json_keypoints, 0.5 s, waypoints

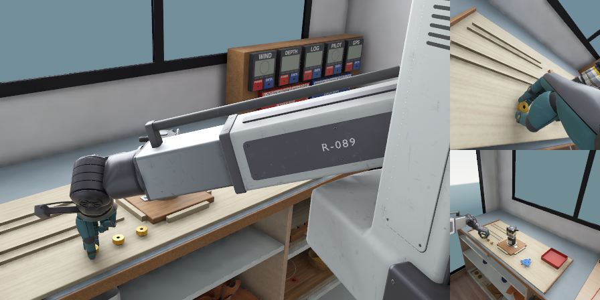R 433 514 25, 0 -1 -100, 100 -4 0, 17, tips 15 30 122, 23 61 123, 6 63 123, -8 29 64, -17 31 56. Base. Camera -399 533 572, 87 -31 -38, -32 -95 3
{"arm": {"points": [432.2, 514.5, 145.2, 414.5, 514.6, 25.1, 451.0, 513.1, 25.3], "thumb": [15.1, 30.3, 122.1], "index": [23.4, 60.8, 122.5], "middle": [5.9, 62.9, 122.7], "ring": [-8.1, 28.5, 64.4], "little": [-16.8, 31.4, 55.9]}, "base": [0.0, 0.0, 0.000]}

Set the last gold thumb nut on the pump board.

{"arm": {"points": [432.8, 514.0, 147.7, 412.4, 514.1, 27.5, 454.5, 512.3, 27.8], "thumb": [15.0, 26.7, 121.9], "index": [23.8, 64.2, 122.8], "middle": [6.4, 66.8, 123.1], "ring": [-8.3, 28.6, 63.7], "little": [-16.0, 31.1, 57.5]}, "base": [0.0, -0.2, 0.000]}
